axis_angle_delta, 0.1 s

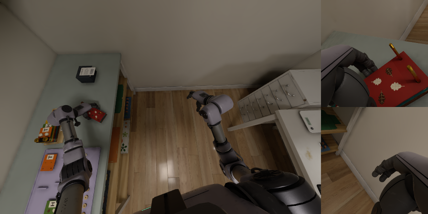R 410 -300 146, 0 0 -100, 99 15 0, 88, tips 15 -4 125, 25 98 125, 5 99 125, -11 40 66, -27 37 59. L 593 385 29, 1 1 -100, -73 68 0, 75, tips 15 -1 124, 25 -91 125, 5 -92 125, -12 -43 55, -28 -40 51. Base. Head -17 69. Camera 213 -16 784, 35 -11 -93, -29 -96 0

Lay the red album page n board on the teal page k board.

right gripper: 8.8; thumb: 0.0 0.0 0.0; index: 0.0 -0.1 0.0; middle: 0.0 0.0 0.0; ring: 0.0 0.0 0.0; little: 0.0 0.0 0.0
left position: 0.0 0.0 0.0; gripper: 8.7; thumb: 0.0 0.6 0.0; index: 0.1 -0.7 0.0; middle: 0.0 -0.6 0.0; ring: 0.0 0.2 0.5; little: 0.0 0.2 0.4
head: 0.1 0.0
